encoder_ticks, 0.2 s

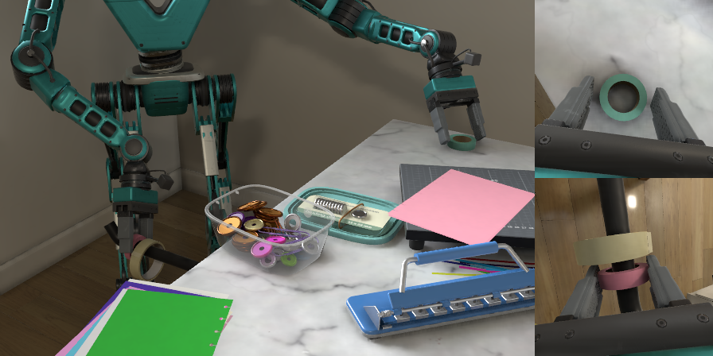R joints 50 16 -95 63 -160 54 27, 536 -106 557, 54 -10 -83, 66 -56 50, 54. L joints 36 52 -17 54 -115 51 -20, 591 578 772, 66 4 -75, 5 -100 0, 71. Torso joints 112. Camera 1710 -60 1271, -88 18 -44, 20 98 -1
2615,2225,962,2769,223,2659,2350,54,2462,2638,1854,2658,734,2627,1817,71,112

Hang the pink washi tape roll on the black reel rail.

2615,2225,962,2769,223,2659,2350,73,2462,2638,1854,2658,734,2627,1817,34,112
